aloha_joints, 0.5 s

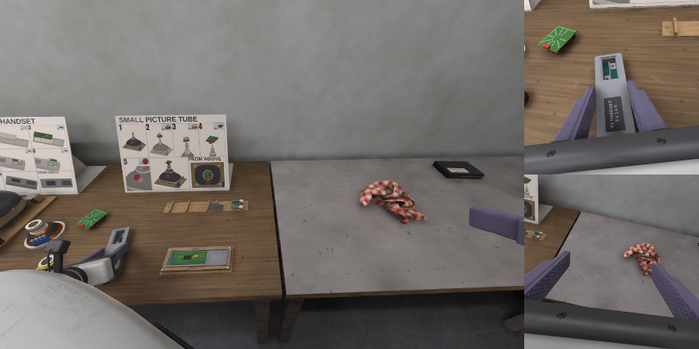R joints 49 67 -10 142 -97 78 30, 426 -186 370, 70 46 -54, 56 -83 1, 128. L joints -41 -10 54 135 -153 48 -1, 208 559 25, 56 55 -62, 69 -72 -1, 49. Torso joints 348. Base. Head 27 39. Camera 146 39 548, 69 35 -63, 45 -89 0
[-0.722, -0.178, 0.937, 2.349, -2.662, 0.830, -0.009, 0.38, 0.854, 1.173, -0.177, 2.478, -1.700, 1.363, 0.527, 1.00, 0.348, 0.000, 0.000, 0.000, 0.471, 0.681]

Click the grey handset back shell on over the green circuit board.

[-0.840, 0.016, 0.961, 2.383, -2.394, 0.872, -0.084, 0.31, 0.857, 1.171, -0.179, 2.478, -1.701, 1.364, 0.528, 1.00, 0.348, 0.000, 0.000, 0.000, 0.473, 0.680]
